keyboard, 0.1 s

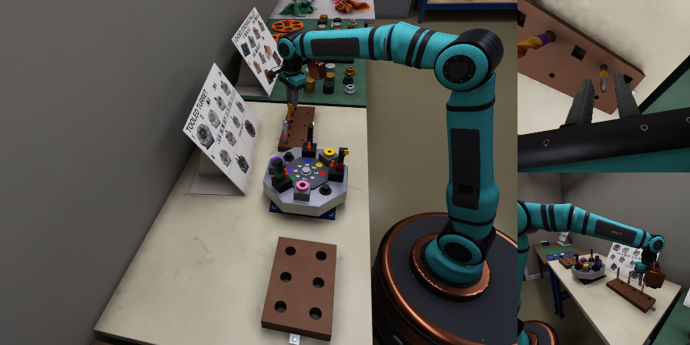R 84 680 1111, 0 100 0, -53 0 85, 27. Camera 1573, -5 69 72, 100 7 0

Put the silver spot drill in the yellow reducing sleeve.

> a1 f2 x27
